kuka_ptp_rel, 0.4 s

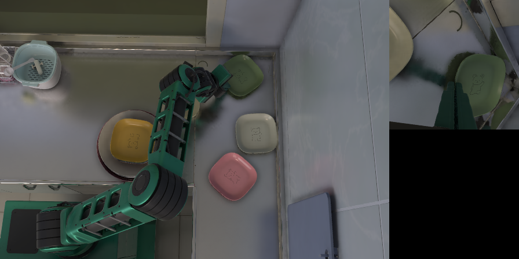R joints -97 -43 -112 102 48 14 77, 754 -558 877, 30 -37 -88, 56 -68 47, 2. Camera 240 -454 2217, 26 0 -97, 2 -100 0

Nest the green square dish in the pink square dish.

PTP_REL {A1 0.20, A2 0.41, A3 0.30, A4 -0.05, A5 0.08, A6 0.47, A7 -0.01}
GRIP(0.0)
